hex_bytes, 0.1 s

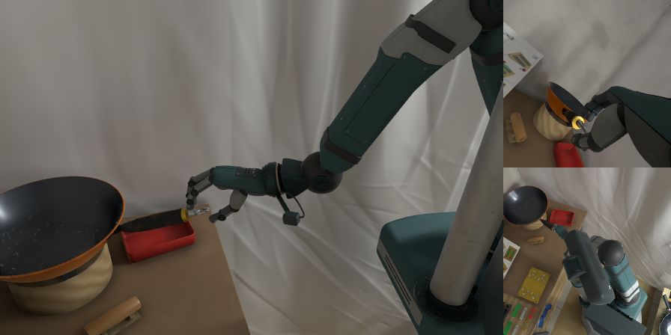R -89 458 592, -60 79 7, -78 -61 14, 35, tips 15 21 125, 24 72 125, 6 72 125. Base. Camera 1468, 0 52 85, 100 -1 0

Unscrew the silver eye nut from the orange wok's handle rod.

80080080081387189CA13800800800800800800800800800800800800
